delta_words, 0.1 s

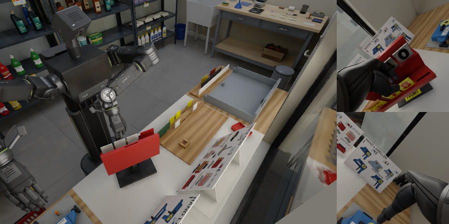R -359 534 223, 0 100 0, 78 0 -62, 81, tips 13 -10 103, 18 89 104, 3 90 105, -11 90 102, -24 88 86. L -221 710 546, 0 100 -2, -51 2 86, 9, tips 13 -28 104, 21 -48 106, 5 -50 105, -9 -36 47, -18 -35 43. Base. Camera 937, 1 70 71, 100 -2 0

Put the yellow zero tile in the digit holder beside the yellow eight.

R near 1 L right 23 up 9 away 27 tipaway 5 ccw 2 tipleft 3 open 3t500501500i500497500m500499500r500502505l500502504 B500500500
